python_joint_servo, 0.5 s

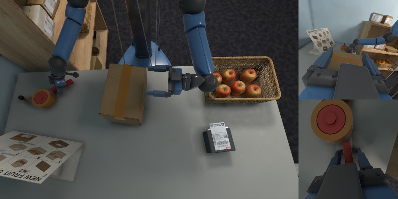R joints 27 7 64 -24 -48 48, 462 -486 23, 23 -46 -86, -89 -45 0, 52. L joints 8 28 53 88 -103 -99, 565 68 319, -9 -100 0, -100 9 0, 94. Torso joints 824. Base. Camera 820 75 879, -30 -2 -95, 3 100 -3
right.servo_j([0.473, 0.125, 1.119, -0.416, -0.837, 0.845])
right.gripper.move(0.052)
left.servo_j([0.146, 0.485, 0.931, 1.538, -1.801, -1.728])
left.gripper.move(0.094)
torso.move(0.824)
base.move(0.000, 0.000, 0.000)

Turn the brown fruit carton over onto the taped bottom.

right.servo_j([0.475, 0.104, 1.184, -0.400, -0.877, 0.818])
